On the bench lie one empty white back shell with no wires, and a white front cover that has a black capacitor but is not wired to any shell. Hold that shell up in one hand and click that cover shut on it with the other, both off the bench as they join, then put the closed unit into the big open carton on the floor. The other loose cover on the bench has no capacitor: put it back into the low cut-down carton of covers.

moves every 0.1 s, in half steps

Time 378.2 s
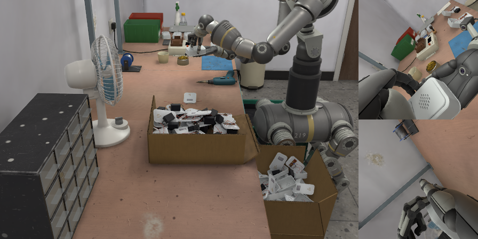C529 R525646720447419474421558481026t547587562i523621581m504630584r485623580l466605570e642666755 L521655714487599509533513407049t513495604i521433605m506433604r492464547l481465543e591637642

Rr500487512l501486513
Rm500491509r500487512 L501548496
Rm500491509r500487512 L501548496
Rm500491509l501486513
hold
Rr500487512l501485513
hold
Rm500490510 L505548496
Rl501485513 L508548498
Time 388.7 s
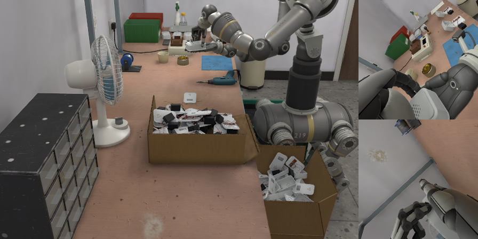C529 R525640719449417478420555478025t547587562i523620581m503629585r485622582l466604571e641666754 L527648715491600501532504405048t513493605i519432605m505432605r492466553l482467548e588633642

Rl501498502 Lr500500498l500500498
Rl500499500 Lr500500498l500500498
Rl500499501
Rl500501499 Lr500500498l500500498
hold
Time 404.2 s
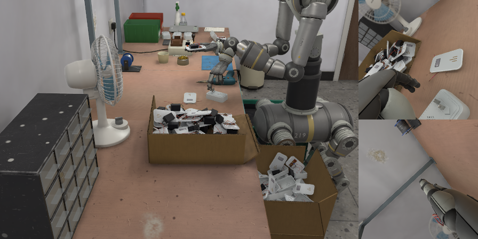C529 R525640719449417478420555478024t547587562i523620581m503629586r485622582l467601574e641666754 L544682658504600492567503574077t513506604i520415606m506416605r492466555l482467550e629663652

L496512501500472500500
L498512501498488501500
L500508500498496501500
hold
hold
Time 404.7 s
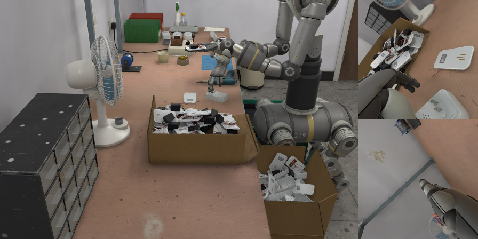C529 R525640719449417478420555478024t547587562i523620581m503629586r485622582l467601574e641666754 L543684658505600491557504582077t513506604i520415606m506416605r492466555l482467550e627663656

L502506499t500498500
L504514499
L506520500t500491502i500503501m499504500r500500499
L504526501t500500501i500502500m500502500r500501500
L504528501502502499500t500495501i500502500m500502500
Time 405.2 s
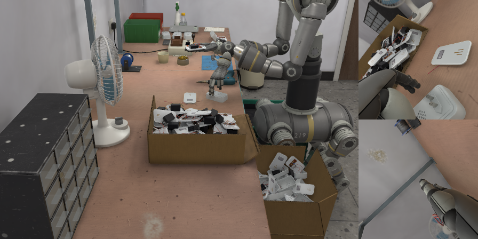C529 R525640719449417478420555478024t547587562i523620581m503629586r485622582l467601574e641666754 L544689658505599491557504582070t513500606i520418606m505418605r492466555l482467550e629663656

L502526499t500491500i500503500m500503500r500500498l500500498
L499518498501500502500t500484500i499505501m500506500l501500498
L500512500t500507499i500499500m500499500r500500501l500500501
Li500497499r500500502
hold
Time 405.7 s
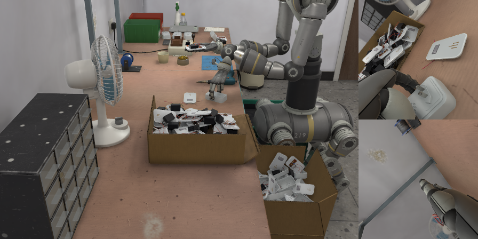C529 R525640719449417478420555478024t547587562i523620581m503629586r485622582l467601574e641666754 L545693658504600492557504582068t513500606i520419606m505419606r492466555l482467550e631664656

L500500500t500503499m500502500
Lt500498499i500503500m500504500
Li500505500m500504500
Lt500497500i500505500m500505500
Lt500495500i500504500m500505500
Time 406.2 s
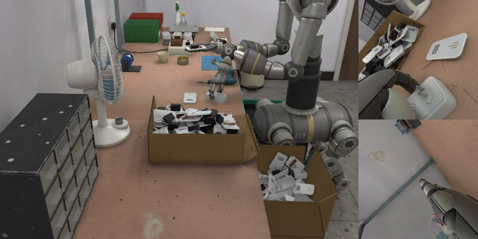C529 R525640719449417478420555478024t547587562i523620581m503629586r485622582l467601574e641666754 L545693658504600492557504582065t513501604i520422605m505423606r492466555l482467550e631664656

Lt500495500i500505500m500505500
Lt500496500i500505500m500505500
Lt500496500i500504500m500505500
Lt500496500i500505500m500505500
Lt500501500i500505500m500501500
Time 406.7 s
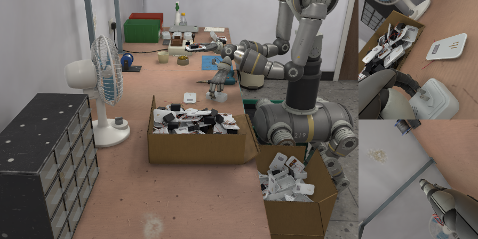C529 R525640719449417478420555478024t547587562i523620581m503629586r485622582l467601574e641666754 L545693658504600492557504582053t513495605i520429605m505430606r492466555l482467550e631664656

Lt500501500i500501500
Lt500488500i500503500m500505499r500500499l500500499
Lt501474497i499508499m500511497r500500497l501500498
Lt502467494i499514498m499515496
Lm499515496l501500498
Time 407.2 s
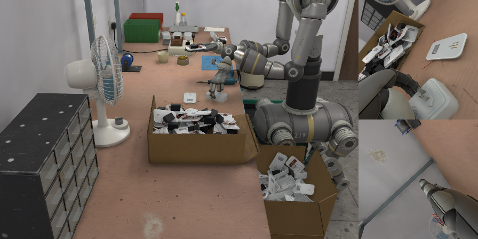C529 R525640719449417478420555478024t547587562i523620581m503629586r485622582l467601574e641666754 L545693658504600492557504582048t513492605i520431605m505431605r492466553l482467548e631664656

Lt502469493i499516498m499517496r500500498l501500498
Li499516498m500517496r500500498
Lr500500498l500500498
hold
Lt503465491i499518497m500519495r500500498l500500498
L500492500t503460488i499521496m499521494r500500498e496498493
L500482500t503459487i498521496m499522493l500499498
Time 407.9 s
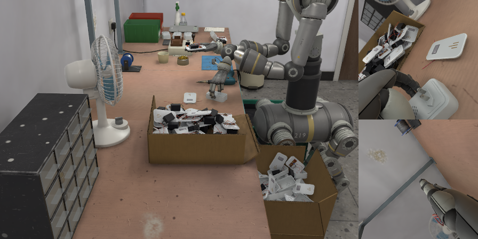C529 R525640719449417478420555478024t547587562i523620581m503629586r485622582l467601574e641666754 L545693658505600492557504582047t513491605i520432605m506432605r492467549l482467545e631664655

L500468500500504500500r500499498
L500454500500512500500t504459487
L500442500498524501500
L500434500498538501500
L500428500498550501500
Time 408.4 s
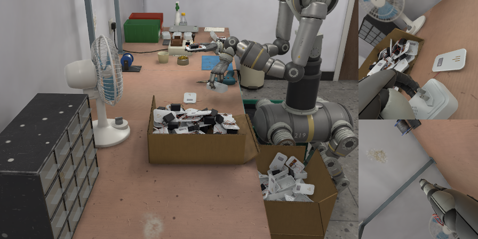C529 R525640719449417478419555478024t547587562i523620581m503629586r485622582l467601574e641666754 L545679658503600491571505570046t513491605i519432605m505432605r492466548l482466543e630662650

L501424502498556501500r499499499l500499499e495482439
L499424504498558501500e490478436
L496424508500560500500
L494424513500560500500
L493424517499558503500
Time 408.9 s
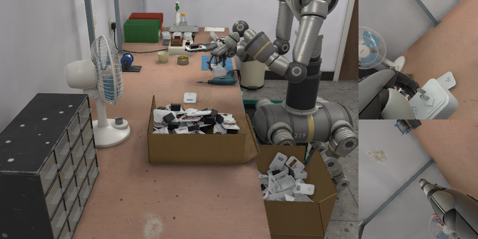C529 R525640719449417478419555478024t547587562i523620581m503629586r485622582l467601574e641666754 L544658660496599489598506521046t513491605i519432605m505432605r491465547l482465543e627656634

L490422522499558503500
L488424527501558502500
L484432535501558502500
L482440542501558502500
L476456556500556500500
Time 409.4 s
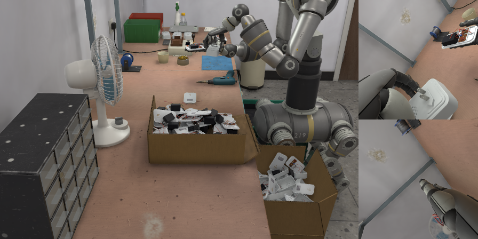C529 R525640719449417478420555478024t547587562i523620581m503629586r485622582l467601574e641666754 L540638669489599493593508465046t513491605i519432605m505432605r491465547l482465543e614647628

L470472570501556502500
L467480580503556501500
L465484581503554501500
L465486582501552502500
L468490584501548502500
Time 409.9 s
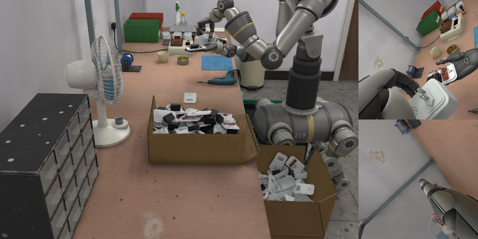C529 R525640719449417478420555478024t547587562i523620581m503629586r485622582l467601574e641666754 L530632690486599500563509423046t513491605i519432605m505432605r491465547l482465542e598640636

L470494583501544502500
L472500583501538502500
L476508571503530501500
L484518554503522501500
L491526532501512502500
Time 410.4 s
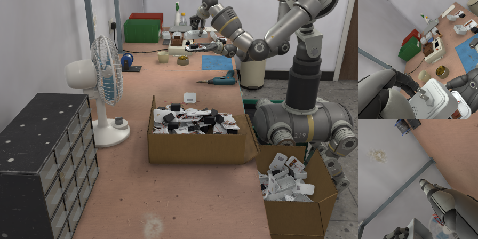C529 R525640719449417478420555478024t547587562i523620581m503629586r485622582l467601574e641666754 L523634711486599506534511407046t513491605i519432605m505432605r491465547l482465542e587636648

L496530514500506500500
L499526504
L500518500
hold
hold
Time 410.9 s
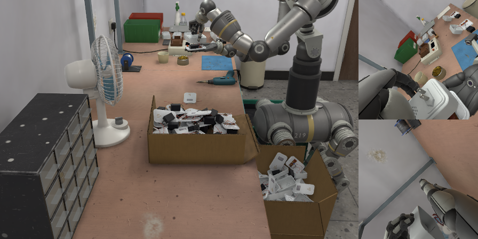C529 R525640719449417478420555478024t547587562i523620581m503629586r485622582l467601574e641666754 L523639713486599507531511406046t513491605i519432605m505432605r491465547l482465542e589637649

hold
Lt502466491i499517497m500517496r500499500
Lt501472494i500514498m500514497
Lt501476496i500512499m500512498
Lt501479497i500510499m500511498
Lt501481497i499509499
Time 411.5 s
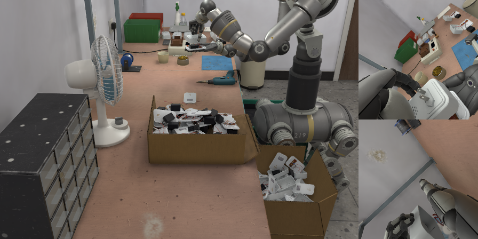C529 R525640719449417478420555478024t547587562i523620581m503629586r485622582l467601574e641666754 L523639713486599507532511406048t512492605i520432605m506432606r491464547l482465542e589637649

Lt501482498m499510498
Lt501483498i499508499
Lt501483498m499509498
L500502500t501484498i499507499m500508498
L500504500501500502500t501485499i499506500
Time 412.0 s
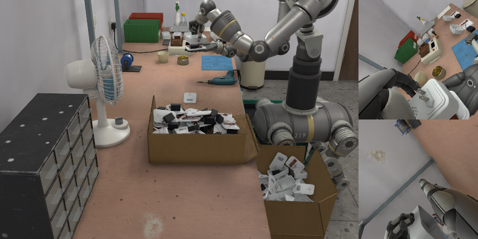C529 R525640719449417478420555478024t547587562i523620581m503629586r485622582l467601574e641666754 L523639713486599507532511406049t512493604i520431605m505432605r491464547l482465542e589637649

L500508500t501486499m500507499
L501512497501502504500
L501516497502502506500t501487499i500506499
L501516497502502506500
L502516499502502508500i500505499m500507499
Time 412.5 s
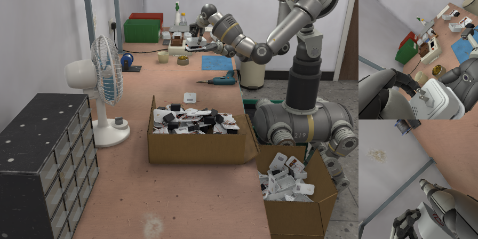C529 R525640719449417478420555478024t547587562i523620581m503629586r485622582l467601574e641666754 L523643712481598508530514405050t512494604i520431605m505431606r491464547l482465542e591640648

L502514499504502507500e519518500
L503510497506500506500
L502508499504500505500t501488499
L502506499503500503500
hold
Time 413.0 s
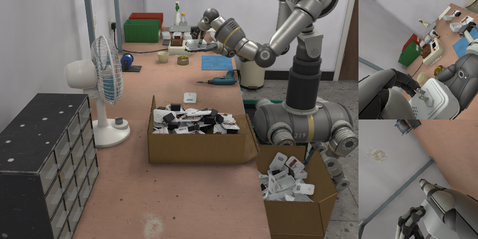C529 R525640719449417478420555478024t547587562i523620581m503629586r485622582l467601574e641666754 L523646712477596512528519406050t513494604i520431605m506431606r491464547l482465542e595643647

L499500498
hold
hold
hold
L501500502501502502500
L501502502
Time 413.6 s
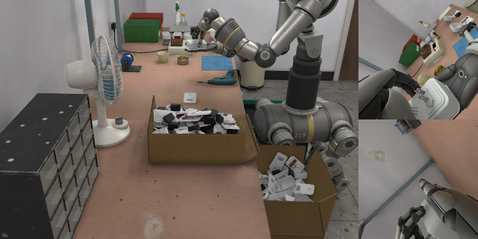C529 R525640719449417478420555478024t547587562i523620581m503629586r485622582l467601574e641666754 L523646712476596513528519406050t513494604i520431605m506431606r491464547l482465542e595644647

L501504502501502502500
L501504502
L500504500
Rl500502497 L498504501
L498504501
